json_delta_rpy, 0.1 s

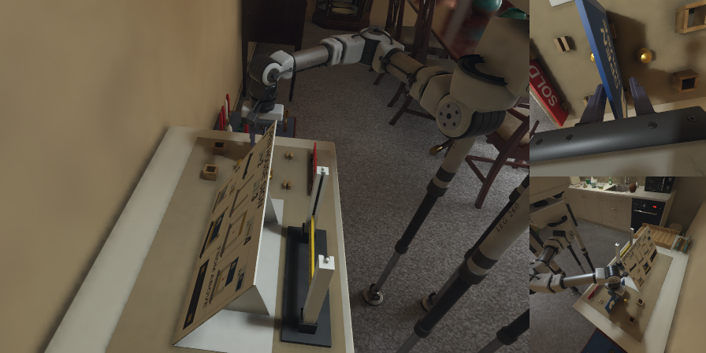R 707 -104 112, 0 0 -100, 100 0 0, 36. Base. Camera 654 683 698, 3 -74 -67, -99 -9 5

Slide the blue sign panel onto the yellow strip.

{}
